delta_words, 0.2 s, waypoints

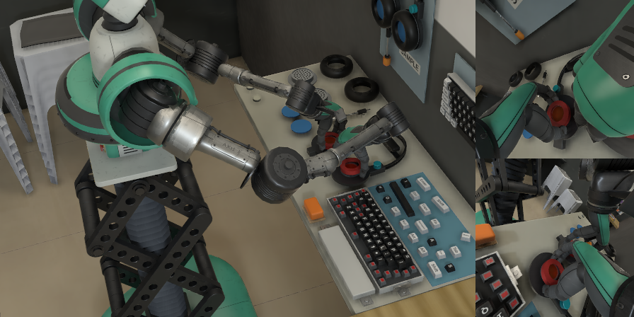R 177 1218 1315, 0 100 0, -70 0 72, 50, tips 15 10 124, 24 75 125, 6 76 125, -10 42 57, -22 42 51. L 138 1216 1424, 0 100 0, -64 0 -77, 52, tips 15 -11 124, 24 -78 125, 6 -78 125, -10 -42 56, -22 -42 51. Base. Camera 1249, -6 66 75, 100 9 0

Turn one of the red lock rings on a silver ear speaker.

R right 1 down 1 near 1 cw 19 close 17t500523497i499489498m500488497r500500500l501499501 L left 1 down 1 near 1 cw 19 close 16t501477497i499511498m500511497r500500500l500500501 B500500500
